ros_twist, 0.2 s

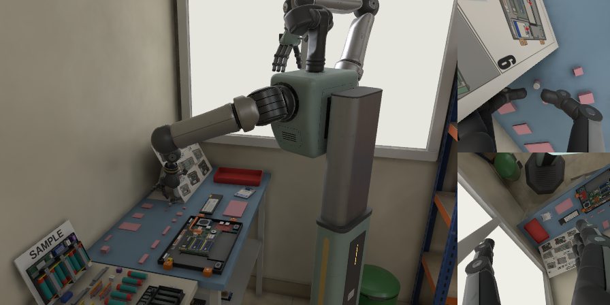R 292 -180 603, 0 0 -100, 0 100 0, 126, tips 0 -75 145, 23 74 147, 0 74 147, -23 74 147. L 583 263 31, 16 0 -99, -99 0 -16, 19, tips 0 20 129, 23 -102 129, 0 -18 131, -23 -102 129. Base. Camera -660 1139 790, 66 -67 -34, -71 -71 0

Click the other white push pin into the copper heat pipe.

right_twist: {linear: {x: 0.000, y: 0.000, z: 0.000}, angular: {x: 0.00, y: 0.00, z: 0.00}}
right_gripper: {position: 0.126}
right_thumb: {thumb_x: 0.000, thumb_y: 0.000, thumb_z: 0.000}
right_index: {index_x: 0.000, index_y: 0.000, index_z: 0.000}
right_middle: {middle_x: 0.000, middle_y: 0.000, middle_z: 0.000}
right_ring: {ring_x: 0.000, ring_y: 0.000, ring_z: 0.000}
left_twist: {linear: {x: -0.005, y: 0.004, z: -0.059}, angular: {x: 0.00, y: 0.00, z: 0.00}}
left_gripper: {position: 0.020}
left_thumb: {thumb_x: 0.000, thumb_y: 0.000, thumb_z: 0.000}
left_index: {index_x: 0.000, index_y: 0.000, index_z: 0.000}
left_middle: {middle_x: 0.000, middle_y: 0.000, middle_z: 0.000}
left_ring: {ring_x: 0.000, ring_y: 0.000, ring_z: 0.000}
cmd_vel: {linear: {x: 0.000, y: 0.000}, angular: {z: 0.00}}
